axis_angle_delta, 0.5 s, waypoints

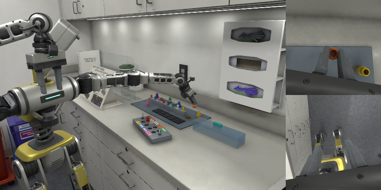R 369 -135 406, 0 0 -100, 0 -100 0, 47. L 420 810 82, 27 49 -83, 88 -48 0, 17. Base. Camera 1080 -510 610, -61 73 -31, 77 63 -4

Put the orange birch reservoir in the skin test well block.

right position: 0.0 0.0 0.0
left position: -0.9 -6.4 5.6; rotation: 0.29 -0.63 0.72 0.1; gripper: 0.0
base: 0.0 0.0 0.0
